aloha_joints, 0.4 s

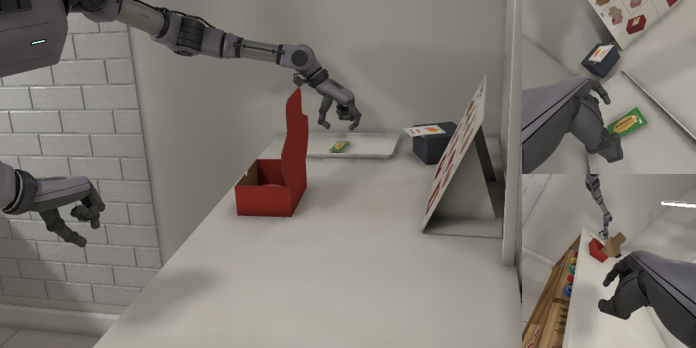R joints 17 24 107 84 -95 -64, 477 -198 161, 13 37 -92, -2 93 37, 13, tips 15 27 124, 22 66 125, 5 44 74, -11 40 66, -27 38 59. L joints 0 63 61 76 -42 -17, 401 755 61, 0 0 -100, -97 -26 0, 35, tips 15 -12 113, 24 -81 114, 5 -43 74, -11 -40 66, -27 -38 60. Torso joints 477. Base. Camera 1304 -819 588, -57 75 -34, 81 58 -8
[0.003, 1.105, 1.064, 1.334, -0.726, -0.294, 0.37, 0.015, -0.012, 0.113, 0.024, -0.081, 0.114, 0.005, -0.043, 0.074, -0.011, -0.040, 0.066, -0.027, -0.038, 0.060, 0.293, 0.418, 1.862, 1.469, -1.662, -1.123, 0.14, 0.015, 0.027, 0.124, 0.022, 0.066, 0.125, 0.005, 0.044, 0.074, -0.011, 0.040, 0.066, -0.027, 0.038, 0.059, 0.477, 0.000, 0.000, 0.000]

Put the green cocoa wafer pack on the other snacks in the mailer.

[0.163, 0.984, 0.866, 1.300, -0.743, -0.492, 0.20, 0.016, -0.021, 0.109, 0.023, -0.072, 0.109, 0.005, -0.043, 0.073, -0.011, -0.040, 0.065, -0.027, -0.038, 0.059, 0.292, 0.415, 1.863, 1.466, -1.662, -1.123, 0.14, 0.015, 0.027, 0.124, 0.022, 0.066, 0.125, 0.005, 0.044, 0.074, -0.012, 0.040, 0.066, -0.027, 0.038, 0.059, 0.477, 0.000, 0.000, 0.000]
